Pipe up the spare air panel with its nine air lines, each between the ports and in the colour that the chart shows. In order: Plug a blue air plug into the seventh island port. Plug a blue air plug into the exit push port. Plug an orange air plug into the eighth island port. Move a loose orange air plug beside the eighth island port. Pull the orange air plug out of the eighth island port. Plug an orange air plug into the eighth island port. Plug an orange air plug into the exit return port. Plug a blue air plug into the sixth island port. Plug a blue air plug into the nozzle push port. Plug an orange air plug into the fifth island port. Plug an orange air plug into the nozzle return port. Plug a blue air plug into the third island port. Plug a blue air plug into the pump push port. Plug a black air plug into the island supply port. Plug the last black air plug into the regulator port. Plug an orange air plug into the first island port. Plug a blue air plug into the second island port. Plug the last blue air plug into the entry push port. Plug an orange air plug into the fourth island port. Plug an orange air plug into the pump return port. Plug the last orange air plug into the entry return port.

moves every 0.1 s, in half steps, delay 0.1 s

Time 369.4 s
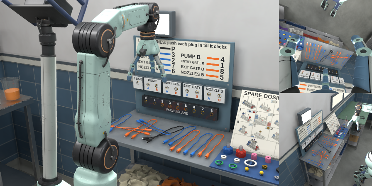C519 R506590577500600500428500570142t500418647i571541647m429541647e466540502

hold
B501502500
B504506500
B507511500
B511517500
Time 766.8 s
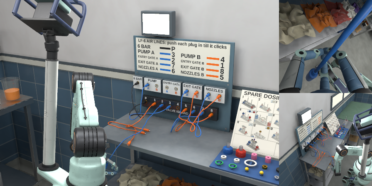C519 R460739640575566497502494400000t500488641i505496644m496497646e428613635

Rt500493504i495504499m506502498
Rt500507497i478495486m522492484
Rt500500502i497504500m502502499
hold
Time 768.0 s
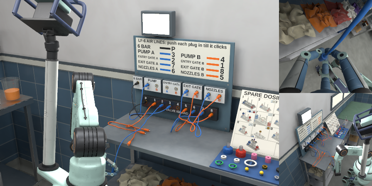C519 R460739640575566497502494400000t500490648i506503647m493504648e428613635

Rt500513492i483491488m519490487
Rt500524483i469483473m532482472
Rt500521485i471483475m530482474
Rt500515491i478487484m523487483
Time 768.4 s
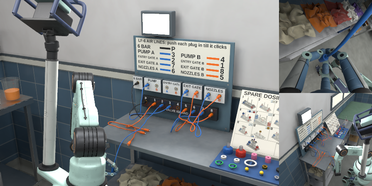C519 R460739640575566497502494400000t500494646i505503647m495503647e428613635

hold
Rt500487500i500501499m498501500
Rt500488497
Rt500488497
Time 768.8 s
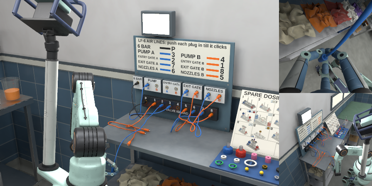C519 R460739640575566497502494400003t500485645i506502646m493503647e428613635

Rt500481500
Rt500485502
Rt500490503
hold
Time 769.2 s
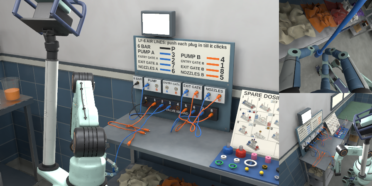C519 R460739640575566497502494400015t500469645i506503646m492504647e428613635

hold
hold
hold
hold
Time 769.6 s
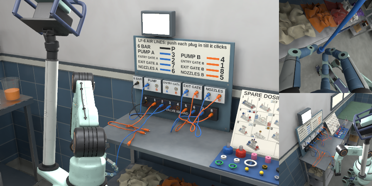C519 R460739640575566497502494400016t500468647i506503646m492504647e428613635

hold
hold
R497498506
R493494513
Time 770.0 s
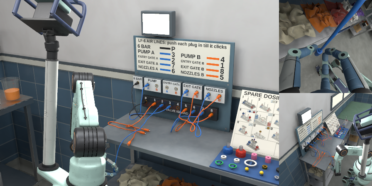C519 R460739640575566497502494400016t500468647i506503646m492504647e428613635

R489490513
R489490507
R492494503
hold
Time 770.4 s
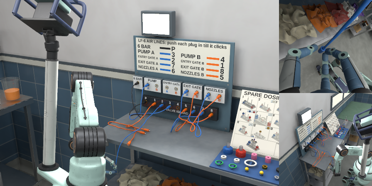C519 R458737642575566497502494400016t500468647i506503646m492504647e427612634

hold
hold
hold
hold
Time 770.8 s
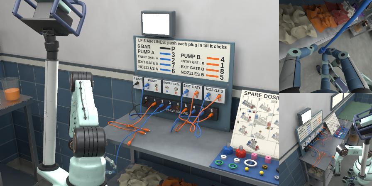C519 R458737642575566497502494400016t500468647i506503646m492504647e427612634

hold
hold
R502498500t500505500i497499500m505498499
R502496502
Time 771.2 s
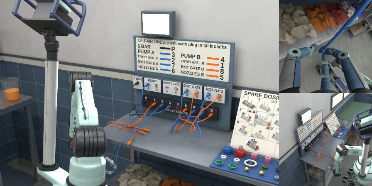C519 R458737642575566497502494400015t500469647i506503646m492504647e427612634

Rt500505500
Rt500505500
Rt500505500
Rt500505500
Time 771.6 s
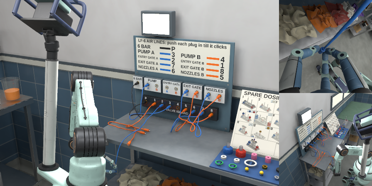C519 R458737642575566497502494400010t500474647i506503647m493503648e427612634

Rt500507497i490495494m511494493
Rt500519490i474486480m527485479
Rt500530481i463479462m538479461
Rt500532480i461478457m540478456
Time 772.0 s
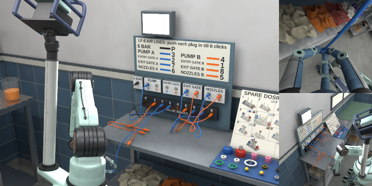C519 R458737642575566497502494400006t500478646i505502647m495502647e427612634

hold
hold
R495484494t500527484i464479462m537480461
R489462489502502502500t500522489i469482471m532482471
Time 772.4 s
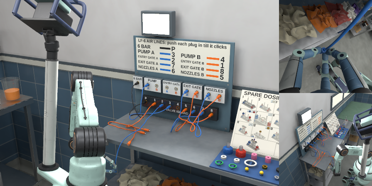C519 R458737642575566497502494400004t500480644i505503647m495502647e427612634

R487432489506506503500t500521490i470482473m531483473
R487406493509510505500m531483472
R492392501511512507500t500523488i468481470m533482470
R497390508511514507500t500526485i465480465m536481464
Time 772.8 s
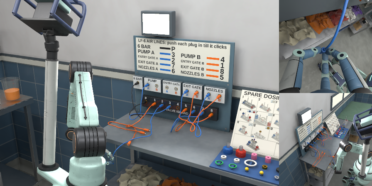C519 R455720640572569497497499400005t500479645i505503647m495502647e428598626

R503388514513516507500t500529482i463478459m538479459
R508390515515518507500t500531481i461478457m539479456
R512390521521524510500
R519398524527528513500t500530482
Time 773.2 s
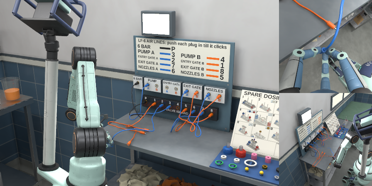C519 R456693643566575496482512402004t500480644i504503647m495502647e439574606

R531412527534536519500
R541424530540544522500
R552432533545548524500
R556440533547550525500
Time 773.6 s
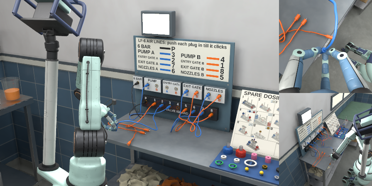C519 R464677650553585501450532420004t500480644i504503647m495502647e450565589

R556444534547550525500
R558446536547548523500
R558450538547546523500
R562450540547548523500
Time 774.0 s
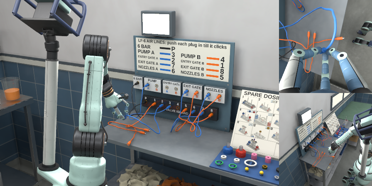C519 R476665658539591516420542458004t500480644i504503647m495502647e456560576

R565450544545546524500
R565454546540544522500
R567456549540542522500
R569456549540540520500
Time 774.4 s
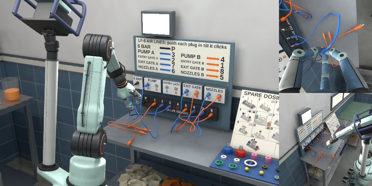C519 R490655668531589533406533501004t500480644i504503647m495502647e459559572

R572458551538538518500
R574464555536538518500
R575472565534536519500
R574480571530530515500
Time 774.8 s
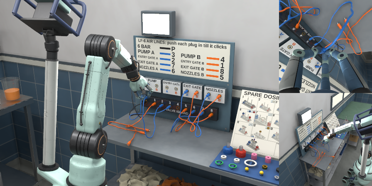C519 R506647681530583548407514534004t500480644i504503647m495502647e462561576

R572492579525524511500
R569502583519518508500
R563506582513514505500
R552508573508508503500
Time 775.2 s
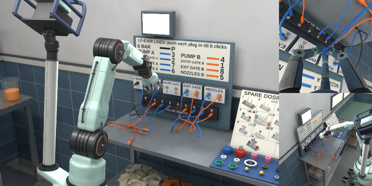C519 R521645698532577555413502549004t500480644i504503647m495502647e469568590

R536506555
R520504534
R508502515t500527484i463478461m537479460
Rt500522488i468481470m533482469
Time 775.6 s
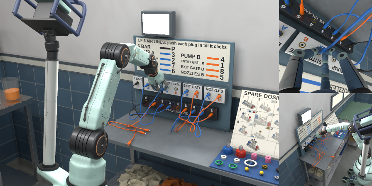C519 R527646707532577556413500550004t500480644i504503647m495502647e472573596

Rt500520490i470482473m531483472
hold
R500502500
R505502506498498502500t500521489
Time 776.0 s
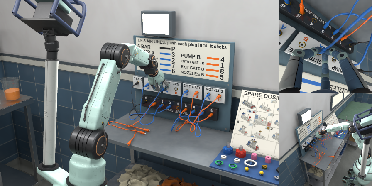C519 R527646707532576556413500550005t500479645i505503647m495502647e473573597

R507502513494496503500
R510502515496496502500
R507502513
R507500509
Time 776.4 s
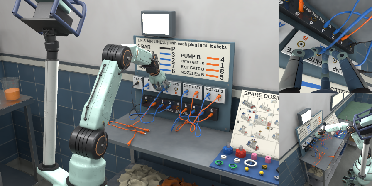C519 R529647710530578555412500548005t500479645i505503647m495502647e474576600

R507500509
R507500509
R507502511t500524487i466480467m534482467
Rt500527484i464479462m537480462
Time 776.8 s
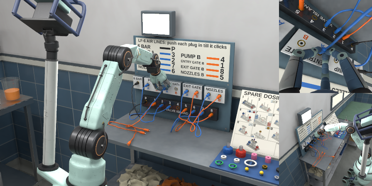C519 R529646711530578555412500548005t500479645i505503647m495502647e475577601

Rt500530482i461478457m539479457
hold
hold
hold
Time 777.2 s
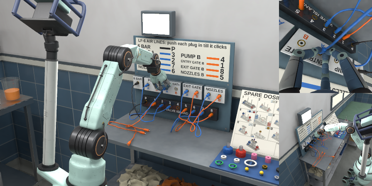C519 R530646711530578555412500548004t500480644i505503647m496502647e475577601

hold
hold
R505502510
R507502511
R507504513i461477457
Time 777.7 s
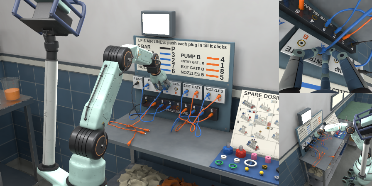C519 R530646711530578555412500548004t500480644i505503647m496502647e475577602

R507504513
R507504513
hold
hold
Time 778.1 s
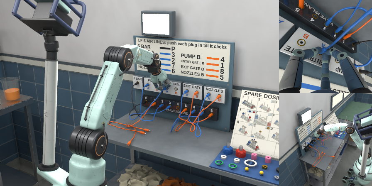C519 R530646712530578555412500548004t500480644i505503647m496502647e476578602

R505504508
R503504506
R502502504
R500502500
R498502498
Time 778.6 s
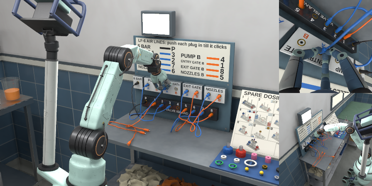C519 R530646712530578555412500548004t500480644i505503647m496502647e475578602

R498502496
Rt500526485i464479462m536480462
Rt500529482i462477456m539478456
hold
Ri462477457
Rt500495499i491494493m509496493
R498500498498500500500t500482499i501500499m498502500
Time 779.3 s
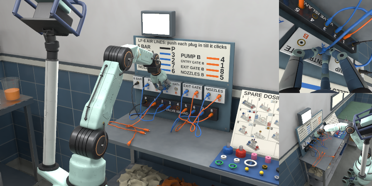C519 R530646712530578555412500548004t500480644i505503647m495502647e475577602

Rt500484498
Rt500483498m499503500
R502500498t500498502i499500499
Rt500504503
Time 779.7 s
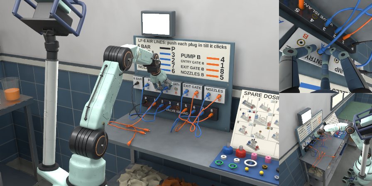C519 R530646711530578554412500548020t500461642i507504646m492503647e475577602

Rt500507504
Rt500505502
hold
hold
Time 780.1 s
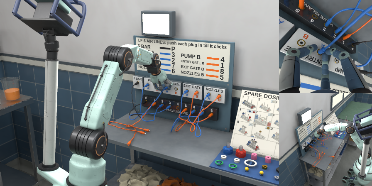C519 R530647711530578554412500548016t500468646i506504646m492503647e475577602

hold
hold
hold
hold
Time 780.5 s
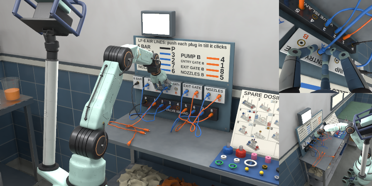C519 R530647711530578554412500548016t500468647i506504646m492503647e475577602

R495490490
R488476479
R470458461
R454448446500502500500
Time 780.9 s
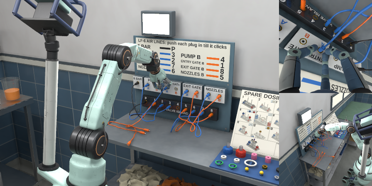C519 R528643708530578555412500548016t500468647i507504646m492504647e474575599

R447464449500514502500
R446488461498528504500
R451504477496538504500
R458508486498546504500
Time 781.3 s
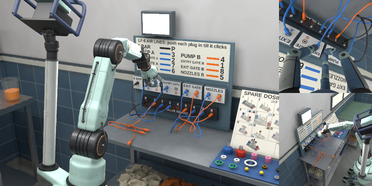C519 R517637698536579550420499560016t500468647i507504646m492504647e467567589

R459508488501556506500
R459510488501562506500
R459514488501566506500
R457520488501570506500
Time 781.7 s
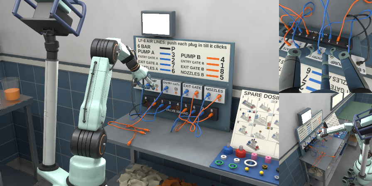C519 R508639695550581531451496587016t500468647i507504646m492504647e463568592

R456528486502572504500
R456542482502572502500
R458560480500568500500
R462580480498562500500
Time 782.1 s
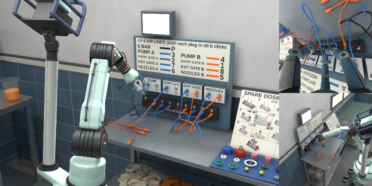C519 R498649690558582500509494599016t500468647i507504646m492504647e458576607

R474598485500546500500
R485614489500530500500
R497620494500514500500
R510622497
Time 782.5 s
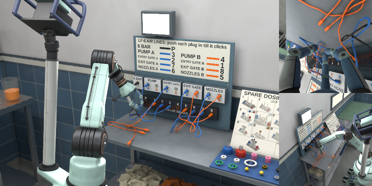C519 R494672687556581485533495594016t500468647i507504646m492504647e457586618

R525608493500500502500
R537586488
R535556486
R527528487
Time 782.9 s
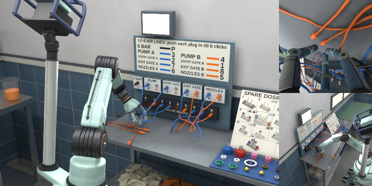C519 R501691685556582485533495594016t500468647i507504646m492504647e461593623

R513510493
hold
hold
hold
R500508504
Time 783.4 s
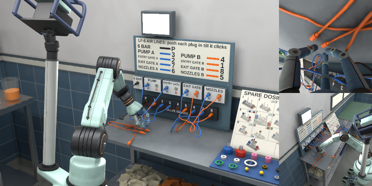C519 R503692684556582485533495594016t500468647i507504646m492504647e462593623

R501516506500502500500
R500520504
R500518502
R498520498
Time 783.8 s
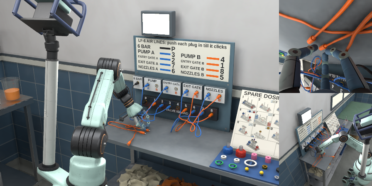C519 R503696685555582485534495594016t500468647i506504646m492504647e462595625

R498524498
hold
R500510500
Rt500499501i499498499
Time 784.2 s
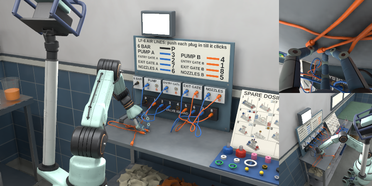C519 R502698685556582484534495594015t500469646i506504646m492504647e462596625

Ri498497499
hold
Ri499499500
Rt500498502
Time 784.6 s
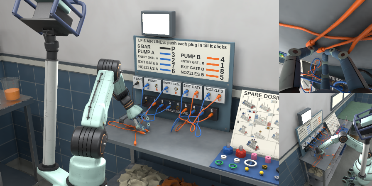C519 R502698685556582484534496594014t500469646i505502645m492504647e462597625

Rt500504501i497499501m505498500
hold
R502512502t500505500i496499500m506497499
Rt500506499i495498499m508497498
